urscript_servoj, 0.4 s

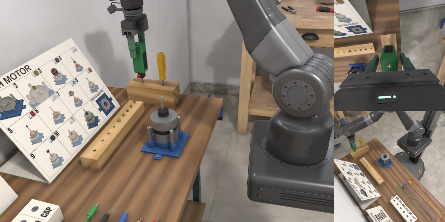R joints 24 46 61 0 72 162, 590 -305 199, 0 0 -100, -11 -99 0, 62. Torso joints 488. Camera 178 674 579, 27 -81 -52, -96 -27 -7
servoj([0.4158, 0.8105, 1.0691, 0.0021, 1.2574, 2.8356])
rq_move(112)
set_torso([0.488])

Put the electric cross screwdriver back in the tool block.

servoj([0.4085, 0.6154, 1.2038, -0.0005, 1.1982, 2.8438])
